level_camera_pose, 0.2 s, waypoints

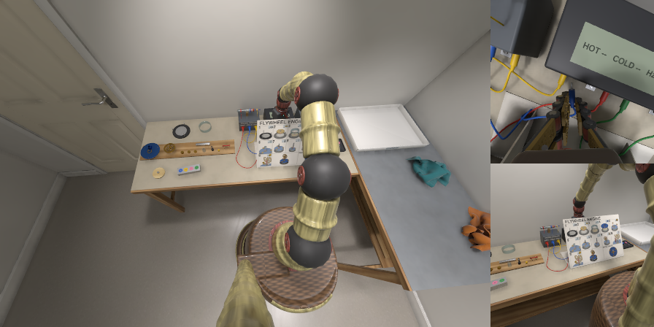R 206 863 695, 0 100 0, 87 0 49, 10. Base. Camera 928, 0 89 45, 100 0 0
R552716424500600500587500549010 B500500500

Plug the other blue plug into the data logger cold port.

R553718424500600501597500524000
